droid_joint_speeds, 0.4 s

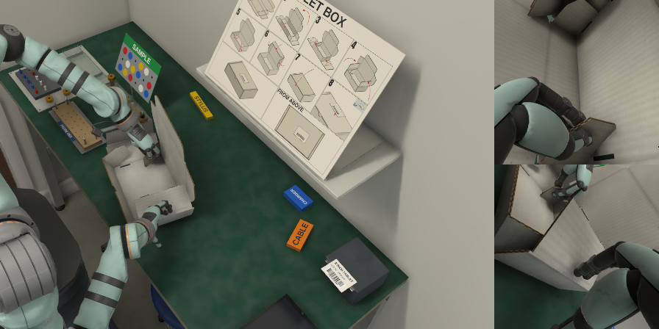R joints -4 15 -29 124 20 -64 3, 376 -90 71, 40 -4 -91, 69 67 27, 77, tips 12 -7 104, 15 80 107, 3 86 105. L joints 63 55 -89 90 91 -24 -27, 490 159 40, 21 5 -98, -27 96 -1, 0, tips 12 -35 103, 18 -43 105, 1 -44 104. Torso joints 298. Base. Camera 11 -763 1216, 45 47 -76, 77 -63 6

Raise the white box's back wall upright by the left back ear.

[0.56, 0.79, -0.67, 0.02, -0.27, 0.00, 1.27, 0.00, 0.000, 0.000, 0.000, 0.003, 0.013, -0.005, 0.000, 0.000, 0.000, -0.01, -0.01, 0.00, -0.02, 0.03, 0.01, -0.04, 1.00, 0.000, 0.000, 0.000, 0.000, 0.000, 0.000, 0.000, 0.000, 0.000, 0.002, 0.000, 0.000, 0.000]
